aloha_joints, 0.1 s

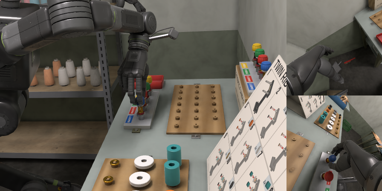R joints 129 43 -123 106 -81 111 -12, 440 -315 83, -1 -3 -100, -41 -91 3, 32, tips 15 24 125, 24 71 126, 6 70 125, -10 41 65, -21 40 59. L joints 96 61 -55 123 73 -98 55, 468 253 196, 0 0 -100, -100 0 0, 96, tips 15 12 123, 21 -106 124, 4 -106 125, -13 -107 122, -28 -104 102. Torso joints 177. Base. Camera 363 -1309 508, 8 92 -39, 99 -12 -7
[1.680, 1.061, -0.963, 2.139, 1.280, -1.715, 0.956, 1.00, 0.015, 0.012, 0.123, 0.021, -0.106, 0.124, 0.004, -0.106, 0.125, -0.013, -0.107, 0.122, -0.028, -0.104, 0.102, 2.244, 0.749, -2.149, 1.848, -1.405, 1.934, -0.208, 0.33, 0.015, 0.024, 0.125, 0.024, 0.071, 0.126, 0.006, 0.070, 0.125, -0.010, 0.041, 0.065, -0.021, 0.040, 0.059, 0.177, 0.000, 0.000, 0.000]

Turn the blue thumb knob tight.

[1.677, 1.061, -0.965, 2.139, 1.277, -1.713, 0.956, 1.00, 0.015, 0.012, 0.123, 0.021, -0.106, 0.124, 0.004, -0.106, 0.125, -0.013, -0.107, 0.122, -0.028, -0.104, 0.102, 2.304, 0.841, -2.167, 2.086, -1.690, 1.832, -0.589, 0.33, 0.015, 0.024, 0.125, 0.024, 0.071, 0.126, 0.006, 0.070, 0.125, -0.010, 0.040, 0.066, -0.021, 0.039, 0.060, 0.178, 0.000, 0.000, 0.000]
